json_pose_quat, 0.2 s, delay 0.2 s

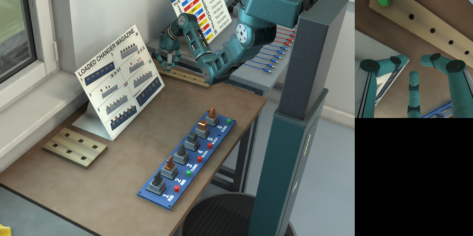R 525 -210 83, -1 7 -100, -99 -11 0, 27, tips 0 -22 152, 19 11 152, -19 11 153. Base. Camera -394 1345 1264, 37 -68 -63, -86 -52 5
{"arm": {"position": [0.525, -0.210, 0.083], "rotation": [0.024, -0.746, 0.665, 0.026], "gripper": 0.027, "thumb": [0.000, -0.022, 0.152], "index": [0.019, 0.011, 0.152], "middle": [-0.019, 0.011, 0.153]}, "base": [0.000, 0.000, 0.000]}

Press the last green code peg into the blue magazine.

{"arm": {"position": [0.614, -0.252, 0.070], "rotation": [-0.007, -0.763, 0.647, 0.001]}}
